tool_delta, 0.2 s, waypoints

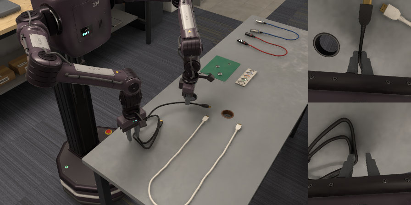R -84 929 838, 1 100 0, -80 0 -60, 26. L 155 913 1035, 0 100 0, -24 0 -97, 6. Base. Camera 956, 0 66 75, 100 0 0

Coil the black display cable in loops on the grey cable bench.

R500497480500500507500 L500500500500500500494 B500500500
